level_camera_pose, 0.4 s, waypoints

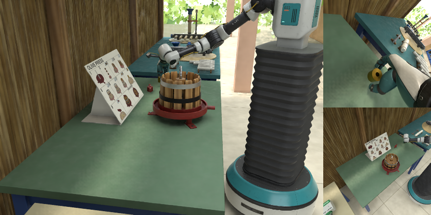R -5 531 1924, 0 100 0, -13 0 99, 56, tips 15 11 124, 23 82 126, 6 82 125, -10 40 66, -22 39 59. Base. Camera 560, 0 36 93, 100 0 0
R499633731500600500487500599056t500500500i500500500m500500500r500500500l500500500 B500500500

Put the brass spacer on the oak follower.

R499633731500600500487500599045t500506500i500496500m500495500
